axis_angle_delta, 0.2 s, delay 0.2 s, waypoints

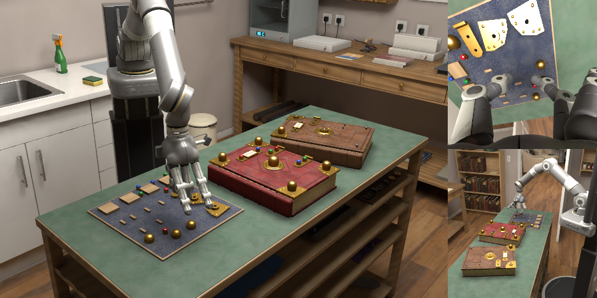R 711 21 963, 0 0 -100, 98 19 0, 35, tips 0 -31 176, 30 125 157, 0 28 178, -30 122 159. Base. Camera 1832 -204 1616, -87 27 -42, 30 95 0

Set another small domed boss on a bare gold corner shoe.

position: 3.3 -4.2 -0.6; rotation: -0.01 -0.01 1.00 14.0; gripper: 3.5; thumb: 0.0 0.0 0.0; index: 0.0 0.0 0.0; middle: 0.0 0.0 0.0; ring: 0.0 0.4 -0.3
base: 0.0 0.0 0.0
